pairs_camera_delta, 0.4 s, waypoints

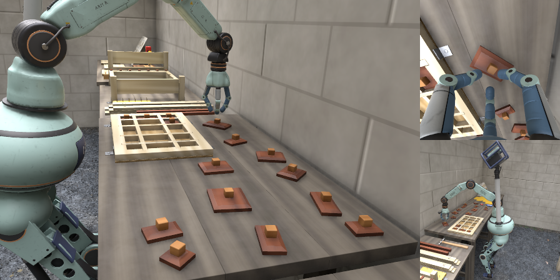R 26 -120 1370, -4 95 31, 88 18 -44, 34, tips 0 -25 146, 21 12 146, -22 13 146. Base. Camera 388, 4 -95 -32

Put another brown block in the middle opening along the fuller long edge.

position x=+1 y=+32 z=+16 rotation rx=+0.0 ry=+0.7 rz=+0.3 grip=+1 thumb thumb_x=+0 thumb_y=+0 thumb_z=+0 index index_x=+0 index_y=+0 index_z=+0 middle middle_x=+0 middle_y=+0 middle_z=+0 | base forward=+0 left=+0 turn_left=+0.0
